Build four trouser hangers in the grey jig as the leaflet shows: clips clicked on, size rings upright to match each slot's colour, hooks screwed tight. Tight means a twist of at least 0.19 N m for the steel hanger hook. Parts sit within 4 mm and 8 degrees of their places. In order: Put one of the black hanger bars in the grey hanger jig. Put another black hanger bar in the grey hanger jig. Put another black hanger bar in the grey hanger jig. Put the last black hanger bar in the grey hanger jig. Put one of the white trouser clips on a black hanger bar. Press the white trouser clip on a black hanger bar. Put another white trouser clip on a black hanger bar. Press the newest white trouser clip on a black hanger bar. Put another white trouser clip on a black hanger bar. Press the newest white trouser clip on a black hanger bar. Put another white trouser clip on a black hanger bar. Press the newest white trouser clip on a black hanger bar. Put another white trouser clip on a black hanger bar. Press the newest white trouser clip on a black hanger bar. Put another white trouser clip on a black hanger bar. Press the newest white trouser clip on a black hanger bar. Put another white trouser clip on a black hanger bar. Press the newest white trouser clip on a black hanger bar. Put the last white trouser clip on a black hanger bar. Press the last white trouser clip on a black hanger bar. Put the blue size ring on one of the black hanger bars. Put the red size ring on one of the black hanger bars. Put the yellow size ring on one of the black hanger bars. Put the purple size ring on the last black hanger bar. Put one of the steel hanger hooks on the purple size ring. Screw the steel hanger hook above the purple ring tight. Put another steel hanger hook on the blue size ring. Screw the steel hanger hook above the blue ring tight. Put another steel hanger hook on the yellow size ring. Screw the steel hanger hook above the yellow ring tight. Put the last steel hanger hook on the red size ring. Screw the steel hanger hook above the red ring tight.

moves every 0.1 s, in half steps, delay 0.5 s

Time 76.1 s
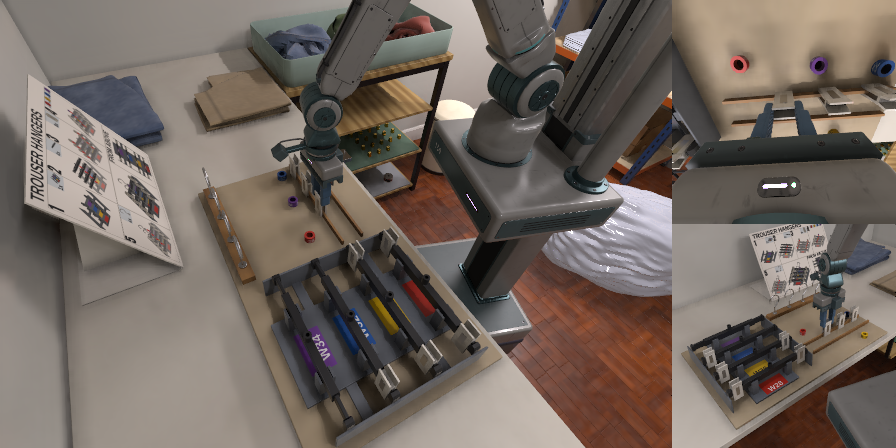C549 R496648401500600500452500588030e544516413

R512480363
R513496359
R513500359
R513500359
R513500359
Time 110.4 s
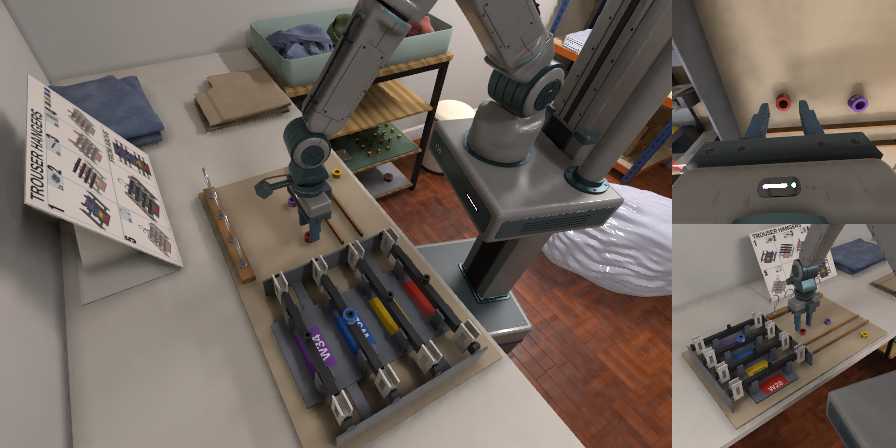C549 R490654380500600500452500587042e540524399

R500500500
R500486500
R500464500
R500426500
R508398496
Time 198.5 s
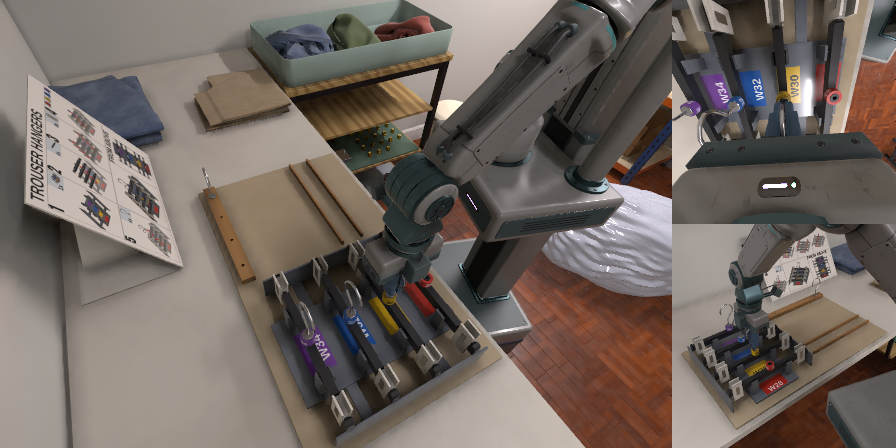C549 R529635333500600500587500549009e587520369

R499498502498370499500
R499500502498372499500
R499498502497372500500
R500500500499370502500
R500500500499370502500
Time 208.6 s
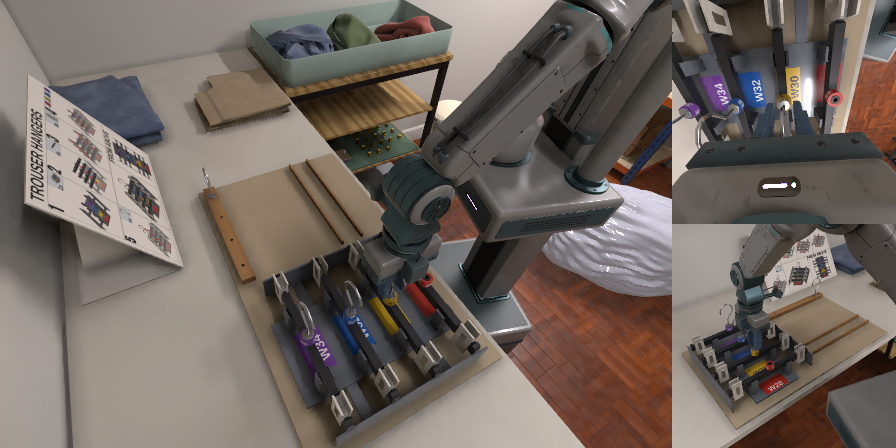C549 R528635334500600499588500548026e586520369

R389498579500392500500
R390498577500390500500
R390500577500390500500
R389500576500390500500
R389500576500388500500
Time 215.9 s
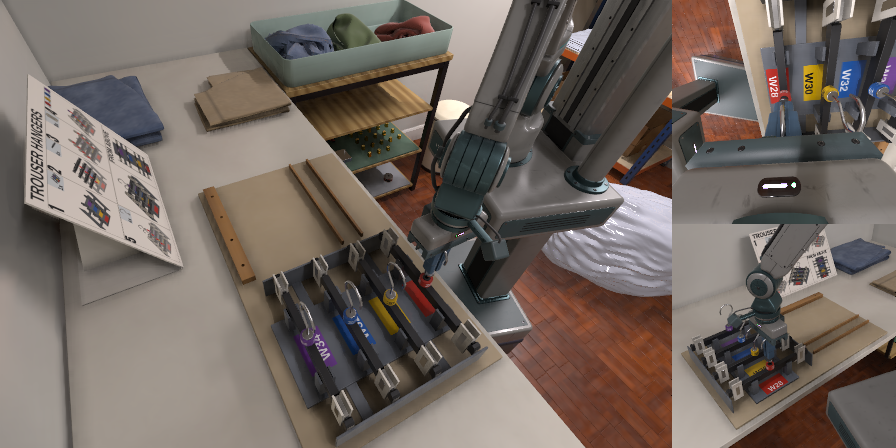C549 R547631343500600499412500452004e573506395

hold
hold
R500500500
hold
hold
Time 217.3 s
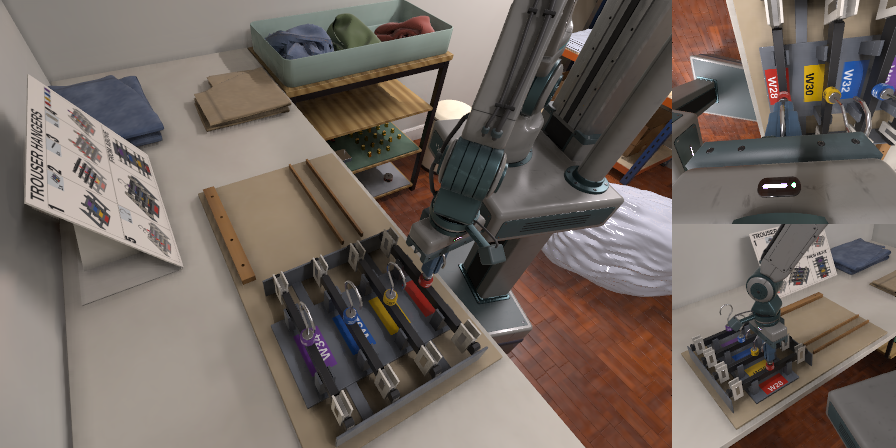C549 R546634343500600500411500454004e572507394

R500500500500630500500
R500500500500630500500e535504477
R500500500500630500500
R500502500500628500500
R502502501500628500500
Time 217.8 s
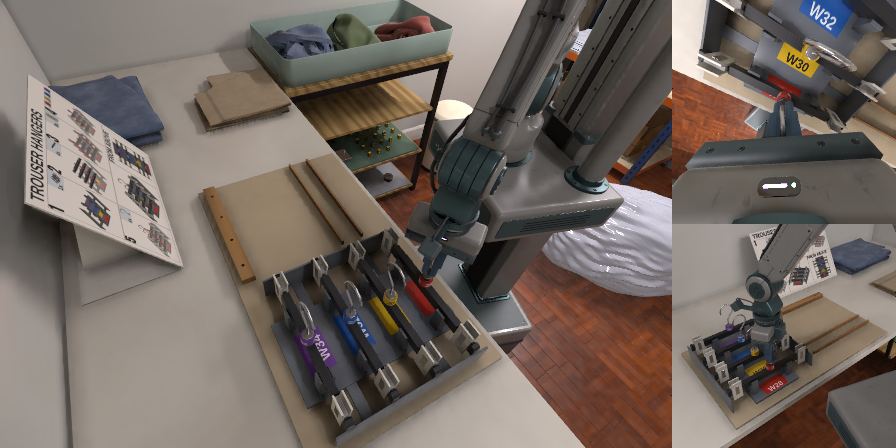C549 R546634343500600499418500557004e579507390

R502502501500630500500
R502502501500630500500
R500502500501614498540e535514474
R500502500501530498540
R500500500500438500535
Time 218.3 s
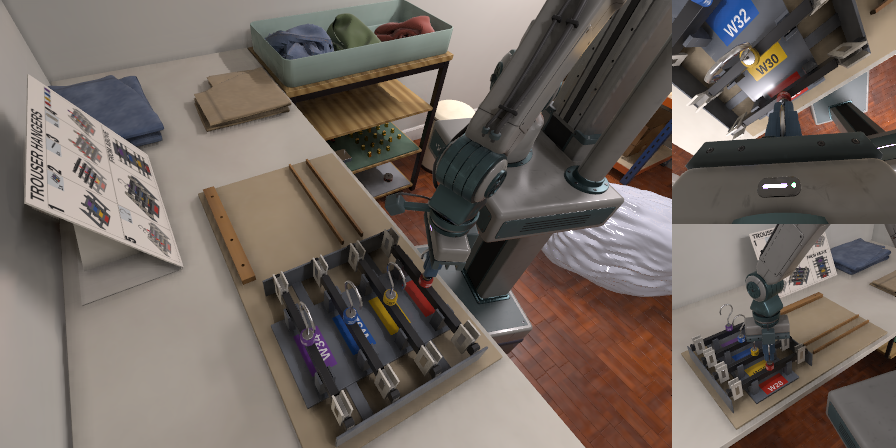C549 R546634343500600500504500600004e587509384

R499498502499382502500
R499498502499370502500
R500500500500370500500
R500500500500370500500
R499500502500370500500
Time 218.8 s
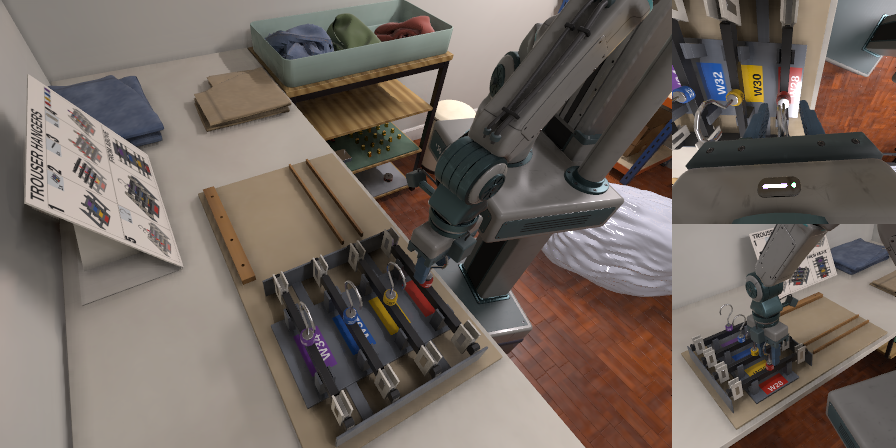C549 R547634343500600500575500566044e594511379

R500498500500370500500
R500500500500372500500
R500500500500372500500e472498517
R499500502500370500500
R500500500500370500460
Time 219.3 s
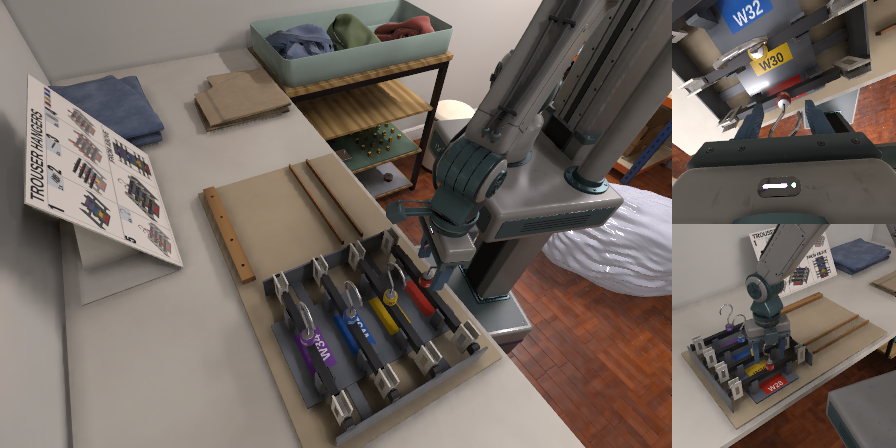C549 R546634343500600499475500597060e585508385

R500500500500372500460
R500500500500388500460
R500500500500470500481
R500500500500562500500
R502500501500618500500
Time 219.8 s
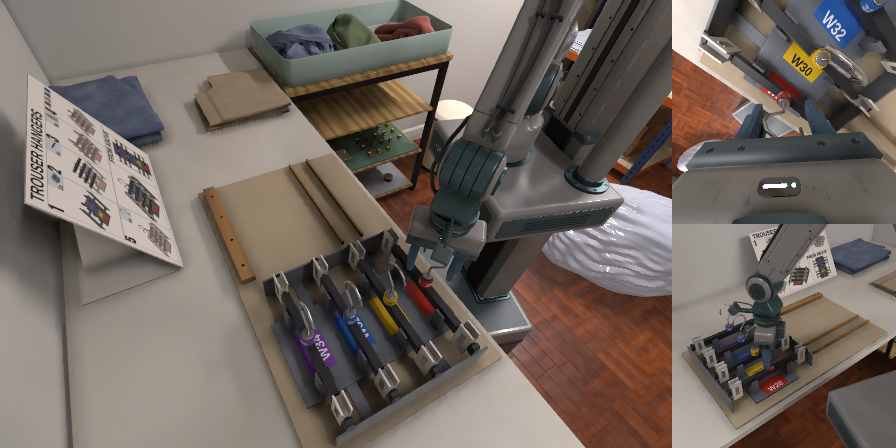C549 R546634343500600500402500519057e577507390

R502500501500630500500e535500477
R500500500500630500500
R500500500500630500500
R502500501500630500500
R502500501500630497500
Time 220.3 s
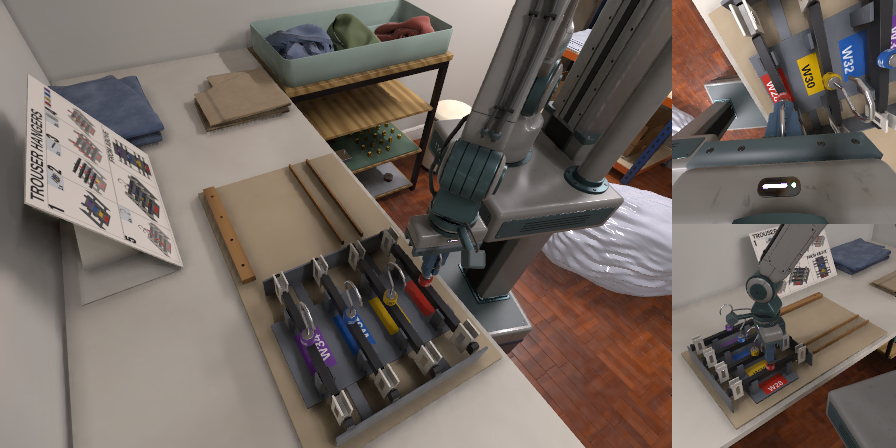C549 R546634343500600500400500492004e574507392

R502500501501630498500
R502500501501630498500e537508475
R502500501500630500500
R503500500500628500500
R502500501501628498500
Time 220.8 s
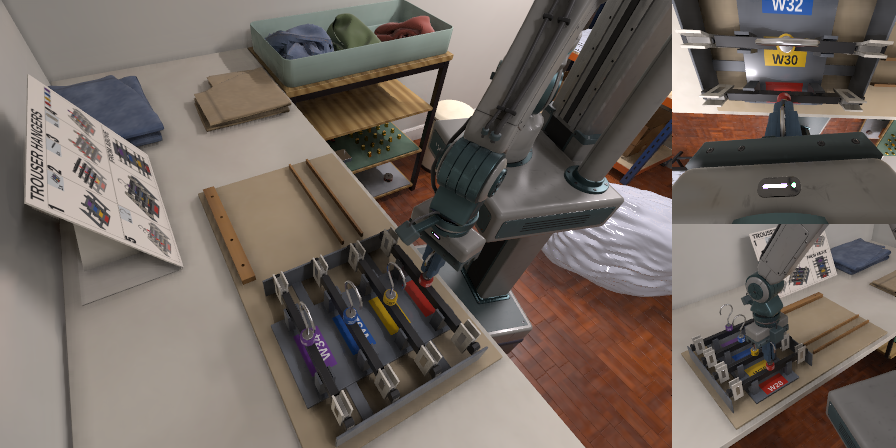C549 R546634343499600500441500581004e582508387

R501500498501614498540
R501500498500530500540
R500500500500438500540
R498500503500382500500
R499500502500370500500
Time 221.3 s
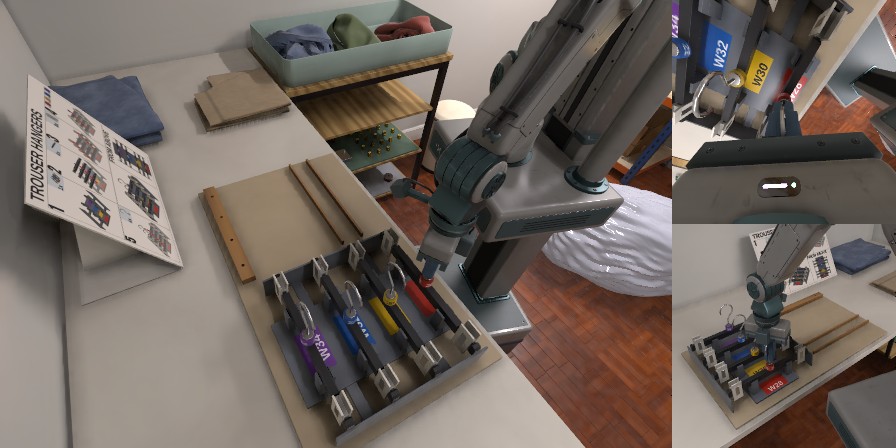C549 R546634343500600500557501582004e590510382

R500500500500370500500e469492521
R500500500498370499500
R500500500498370499500
R499498502500370500500
R499498502500372500500
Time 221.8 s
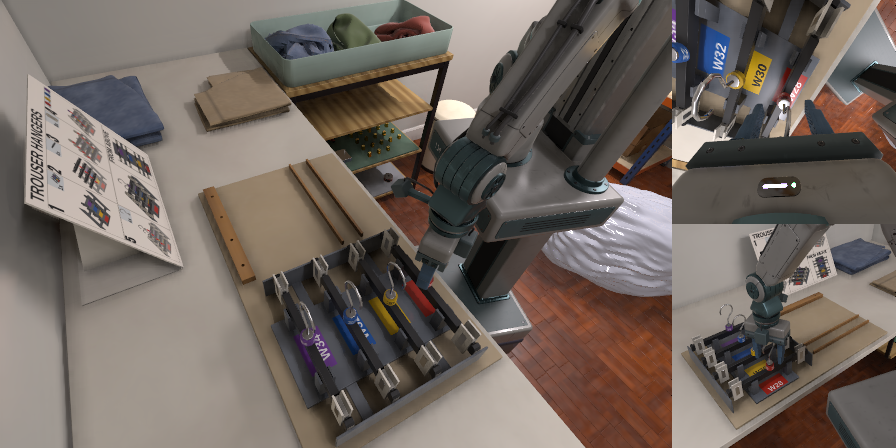C549 R546634343500600500551500586059e590510382

R500500500500372500500
R500500500500372500500
R500500500500370500460e474498518
R500500500498370499460
R500500500498388499460
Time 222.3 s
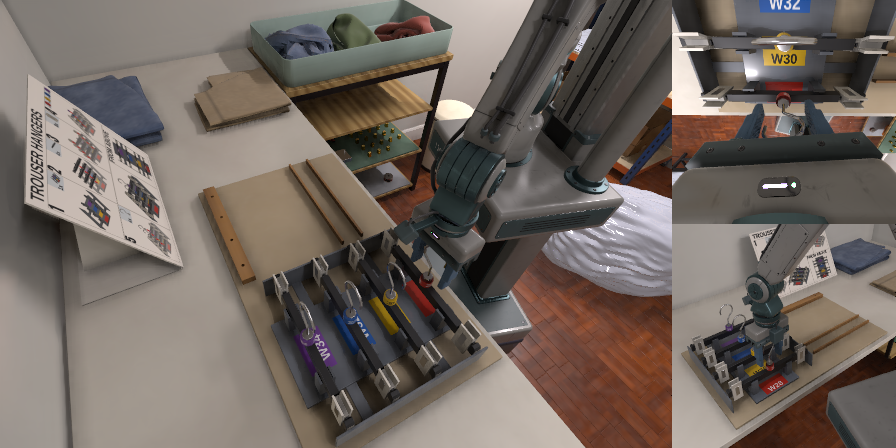C549 R546634343500600500435500576059e582508387

R499500502500470500475
R500500500500562500500
R501500498500618500500
R500500500500630500500
R500500500502632501500e539502475
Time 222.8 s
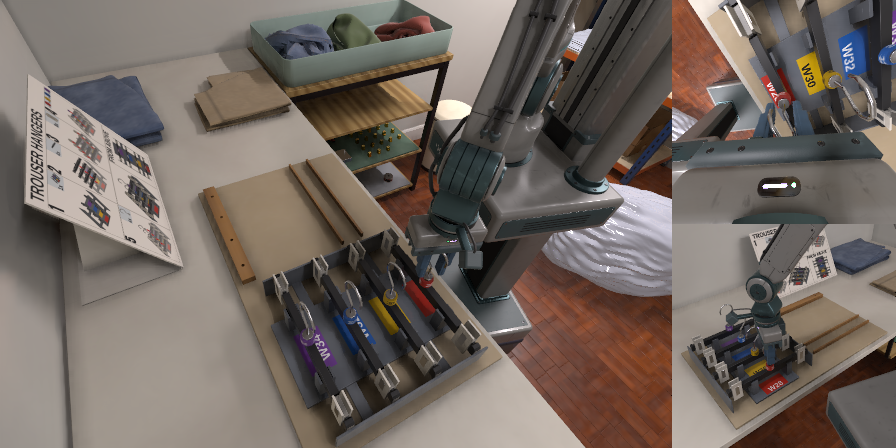C549 R547634343500600499403500475016e574508392

R500500500500630500500
R500500500500630500500
R500500500500630500500
R500502500500630500500
R500502500500630500500
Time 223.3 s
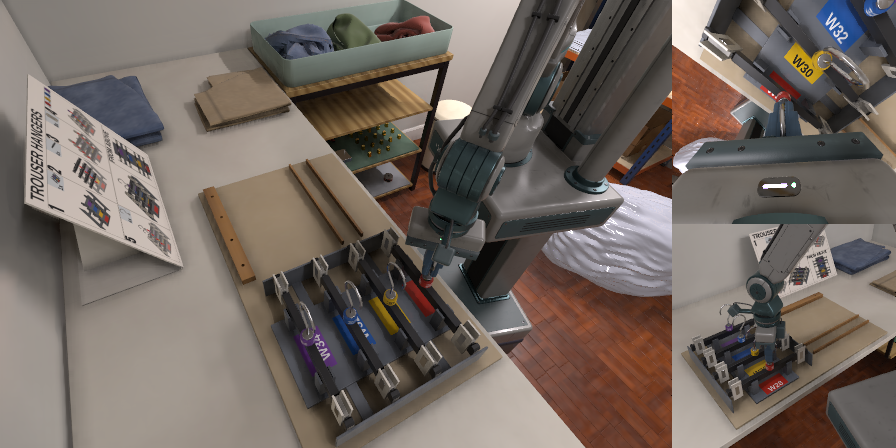C549 R546635343500600499403500526004e576508391

R500502500500628500500
R500502500500628500500e538510474
R500502500500630500500
R500502500500622500500
R500502500498580499500
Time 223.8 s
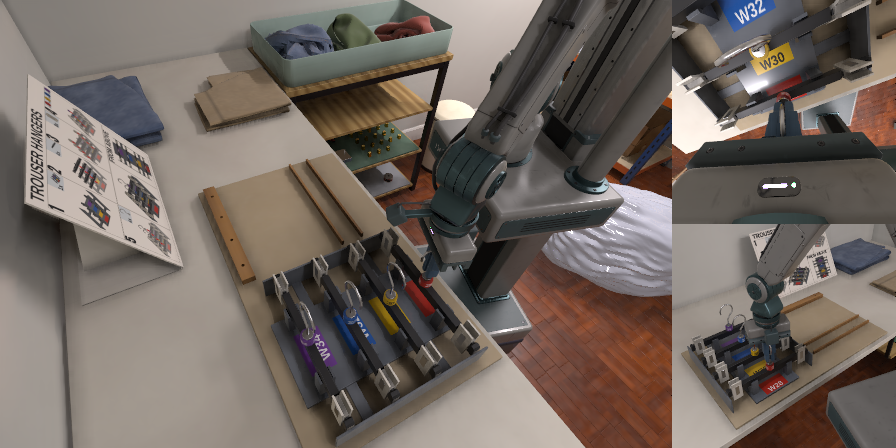C549 R547635343500600500493500600004e585508385

R502500501498534499500
hold
hold
R500502500
hold
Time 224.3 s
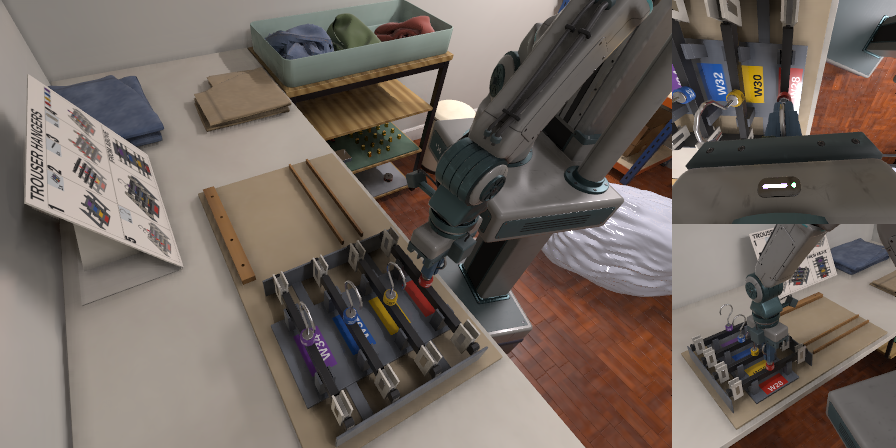C549 R546635343500600500585500553004e594511379

R500502500500472500540
R499502502498424499540
R499500502498386499540
R499498502498372499522
R501498498500370500500
R500500500500370500500e471492518
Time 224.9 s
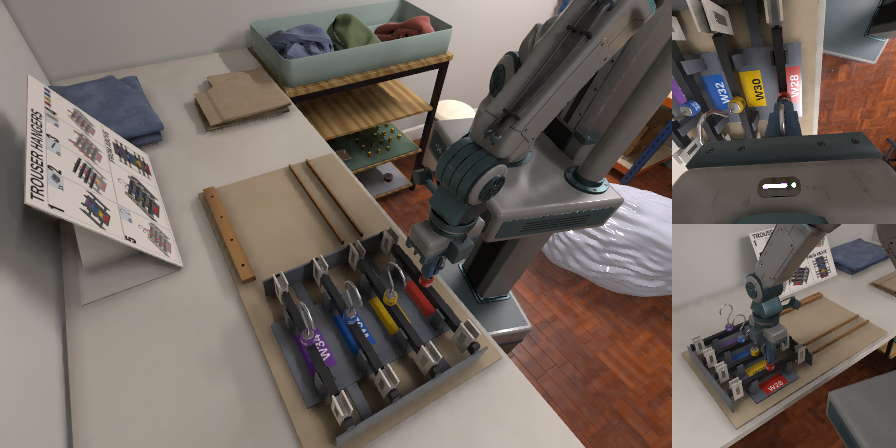C549 R547635343500600500588500547004e595511378

R498500499500370500500
R500500500500370500500
R500500500498372499500
R499500502498372499500
R499500502500372500500
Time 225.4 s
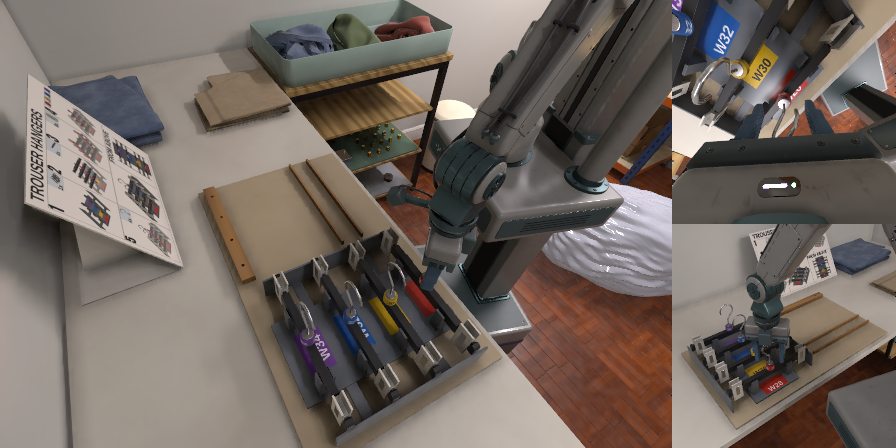C549 R547635343500600500519500598059e587509383

R500500500500370500500
R500500500500370500460
R500498500500370500460
R500500500500424500460
R500500500500520500480e512500494
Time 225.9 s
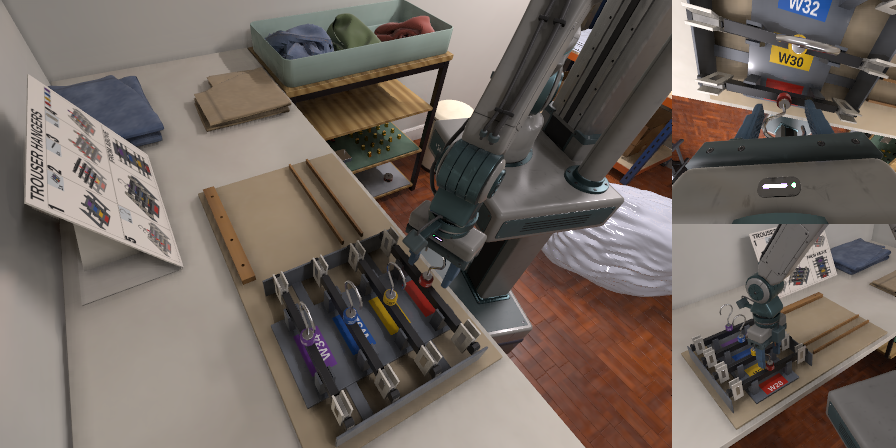C549 R547635343500600500427500568059e579508388

R500502500500598500500
R502500501500628500500
R500500500500632500500
R500500500500630500500
R500500500500630500500
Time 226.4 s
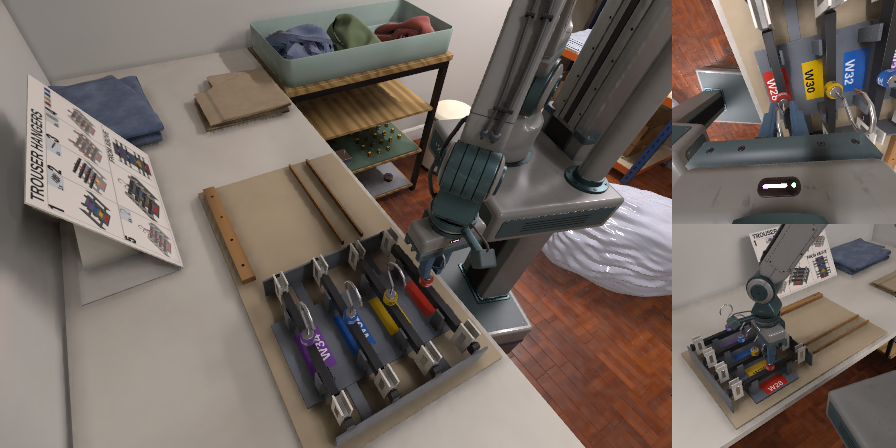C549 R546635343500600500407500463010e572508393

R502502501500630500500
R502502501500630500500
R502502501500630500500e538508474
R500502500501628498500
R500502500501628498500
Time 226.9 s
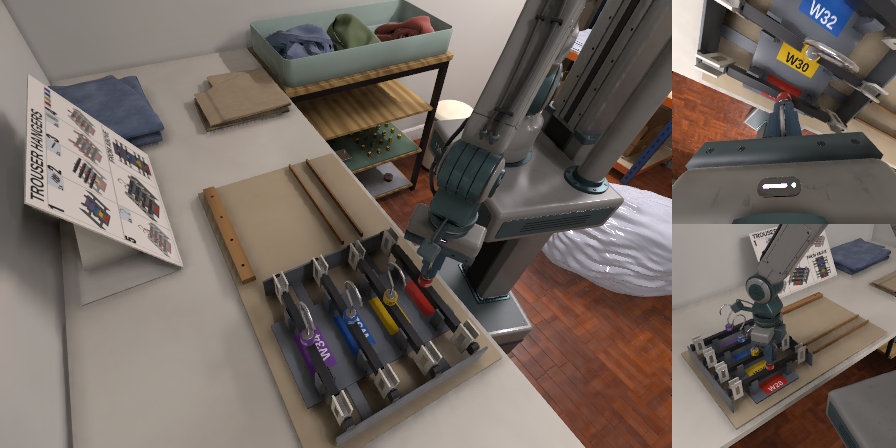C549 R546635343500600500418500557004e579508389

R500502500500630500500
R502502501500630500500
R502502501500576500540
R500502500500480500540
R500500500500404500540
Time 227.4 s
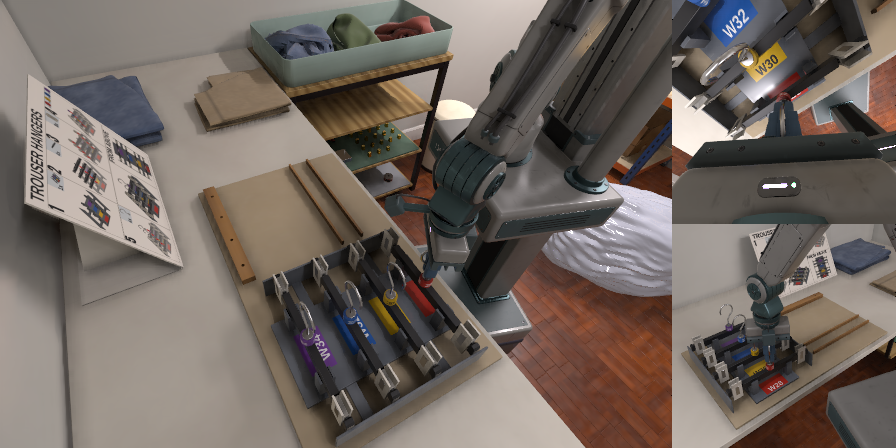C549 R546635343500600500516500599004e588509383

R499498502500374500500
R500498500500370500500
R500500500498370499500e469492521
R500500500498370499500
R500500500500370500500
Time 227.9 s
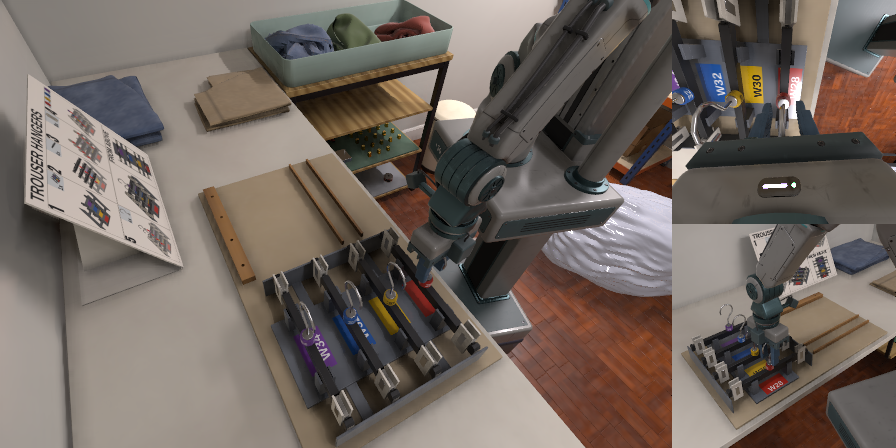C549 R547635343500600500580500560034e593511379

R500498500500370500500
R500500500500372500500
R499500502500372500500
R499500502500370500500
R500500500500370500460
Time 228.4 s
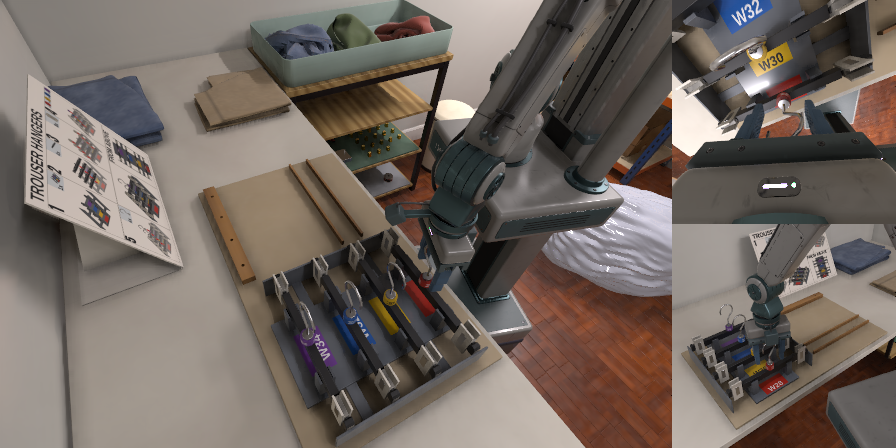C549 R547635343500600500475500597058e584509385

R500500500500372500460
R500500500500426500460
R500500500500520500500
R500500500500596500500e529500482
R501500498500626500500
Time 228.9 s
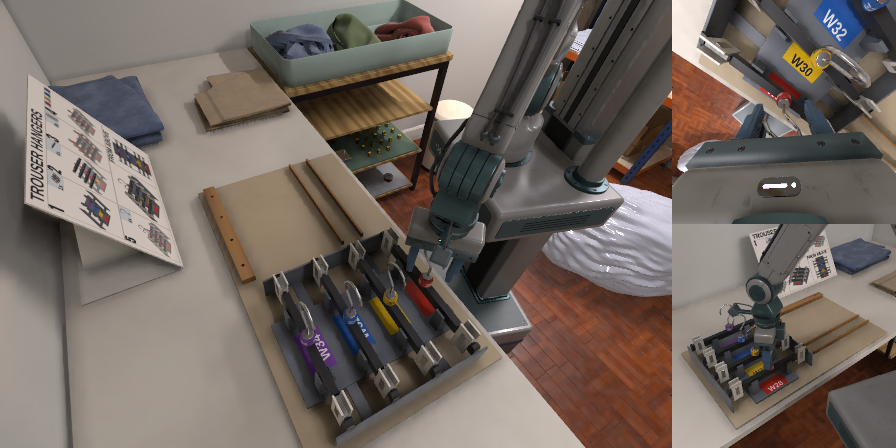C549 R546635343500600500402500519058e576508390

R500500500500630500500
R500500500500630500500
R500500500500630500500
R500500500500630500500
R500500500500630500500
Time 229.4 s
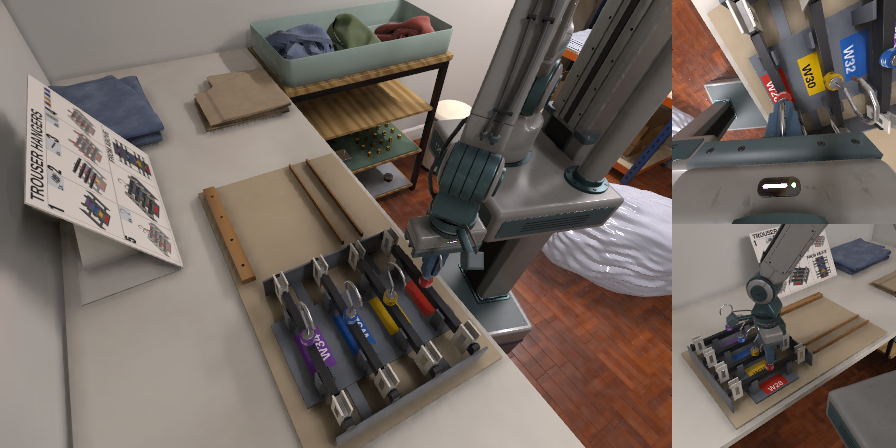C549 R546635343500600500402500482004e574508391

R500500500500630500500e538506474
R500502500500630500500
R500502500500630500500
R500502500500630500500
R500502500500628500500
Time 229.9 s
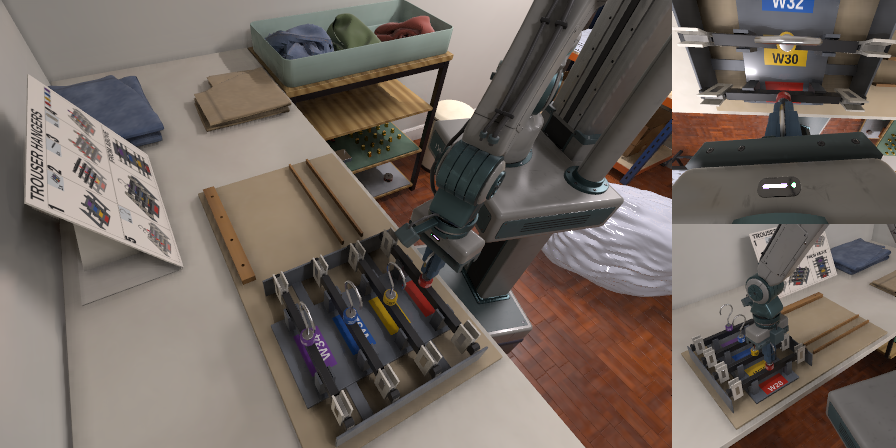C549 R547635343500600500450500587004e582508386

R500502500500576500540
R500502500500480500540
R499500502500404500538
R499498502500374500500
R502498501500370500500
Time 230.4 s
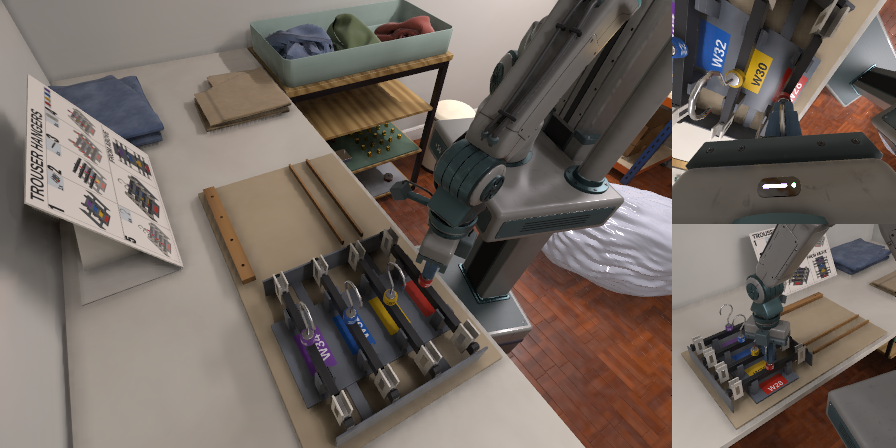C549 R546635343500600500557500582004e591510380

R500500500498370499500
R499500502498370499500e469494521
R499500502500370500500
R500498500500370500500
R500498500500370500500
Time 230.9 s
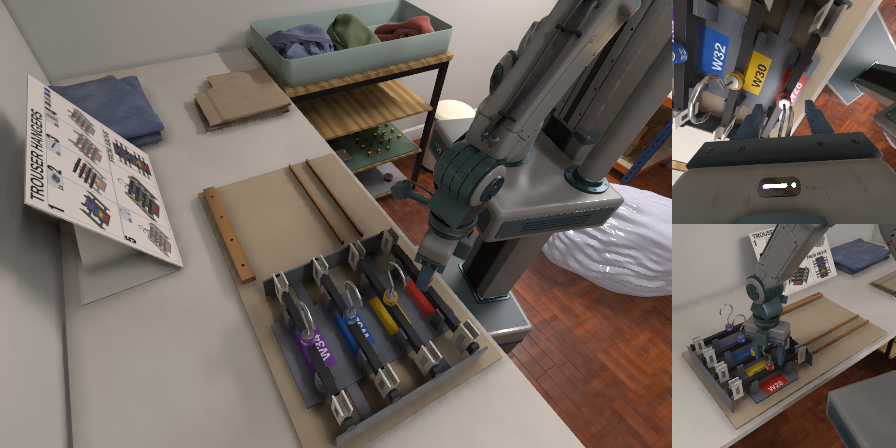C549 R546636343500600500551500586060e589510381

R499500502500372500500
R500500500500372500500
R500500500500372500460
R500500500500370500460
R500500500500396500460
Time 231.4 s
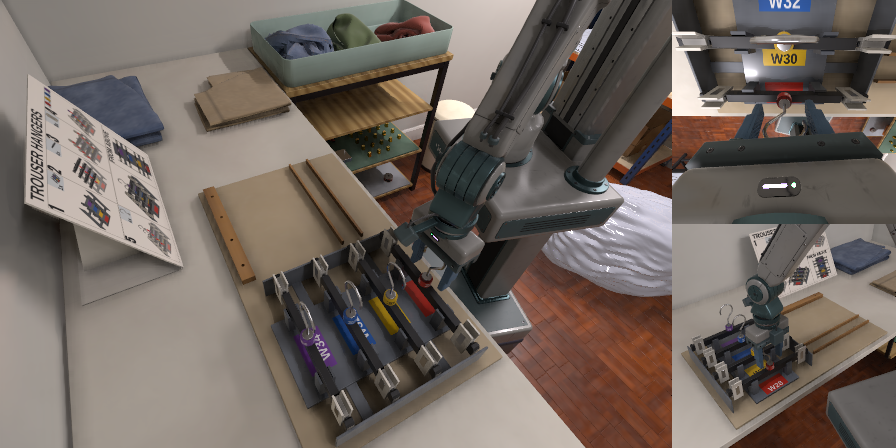C549 R547636343500600500435500576060e581508387

R500500500500446500480
hold
hold
R500500500500500500500
hold
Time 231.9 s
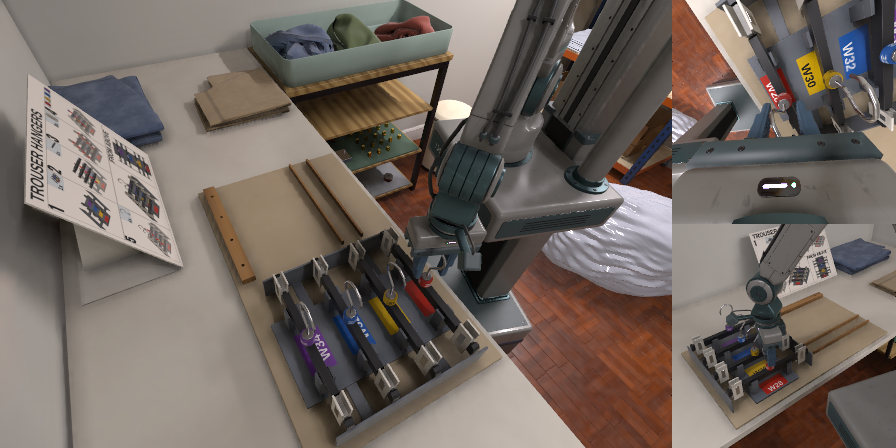C549 R546635343500600500403500474020e573508392

hold
R500500500500550500500
R500500500500600500500
R500500500500628500500e535500477
R500500500500630500500
R502502501500630500500
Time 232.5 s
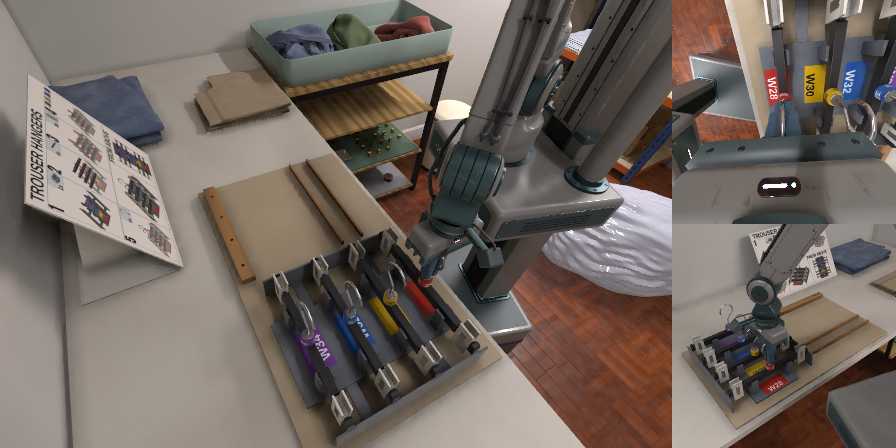C549 R546635343500600500412500452004e571508393

R502502501500628500500
R502502501500628500500
R502502501500630500500
R502502501500630500500
R502502501501630498500e538508474
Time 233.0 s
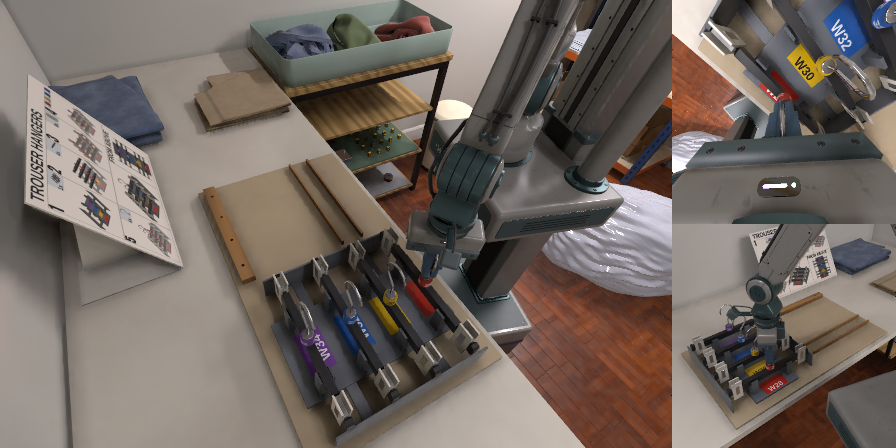C549 R546635343500600500404500527004e577508389

R501502498501630498500
R501502498500630500500
R500502500500628500500
R500502500500620500500
R502502501500580500500
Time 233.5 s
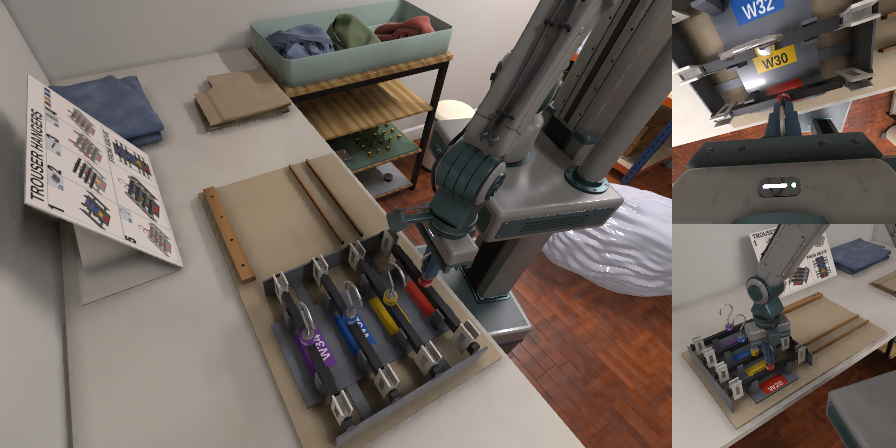C549 R546636343499600499482500598004e584509385

hold
R500502500500508500500
hold
hold
R500502500501502498522
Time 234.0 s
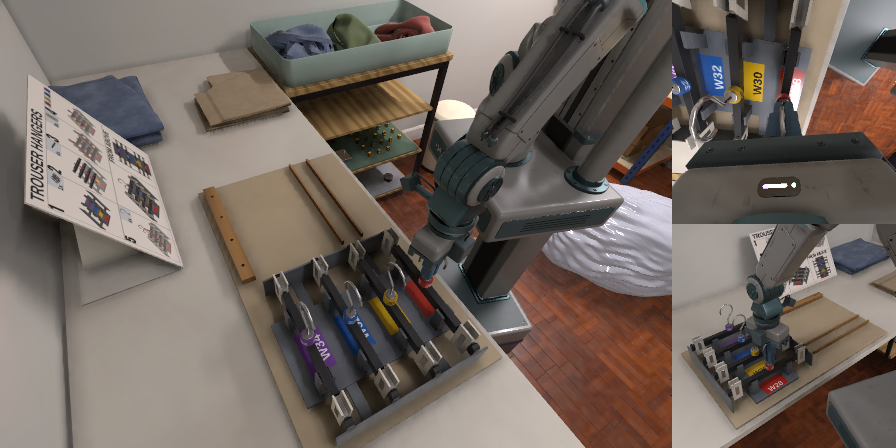C549 R546636343500600500580500561004e593511379

hold
R500500500500500500500
hold
R498498509
R491496518
